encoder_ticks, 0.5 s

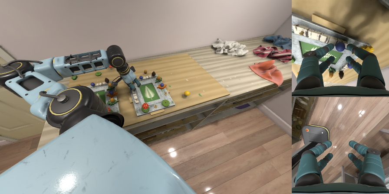R joints 101 105 -89 131 -85 100 -74, 308 -398 970, 0 0 -100, 19 -98 0, 40, tips 18 -28 131, 19 28 131, -19 28 131, -19 -28 131. L joints 97 116 -99 139 80 -75 -69, 333 398 914, 28 -2 -96, 6 100 0, 30, tips 18 23 131, 19 -23 131, -19 -23 131, -19 23 131. Torso joints 652. Base. Head 46 53. Camera 103 53 1344, 41 43 -80, 72 -69 0
3196,3243,1035,3544,1086,3189,1209,40,18,-28,131,19,28,131,-19,28,131,-19,-28,131,3146,3363,926,3625,2962,1197,1261,30,18,23,131,19,-23,131,-19,-23,131,-19,23,131,652,0,0,2048,2572,2654

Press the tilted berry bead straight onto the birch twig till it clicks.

3196,3242,1035,3543,1086,3189,1209,40,18,-28,131,19,28,131,-19,28,131,-19,-28,131,3135,3265,942,3560,3005,1116,1285,6,18,15,131,19,-15,131,-19,-17,131,-19,16,131,652,0,0,2048,2571,2654
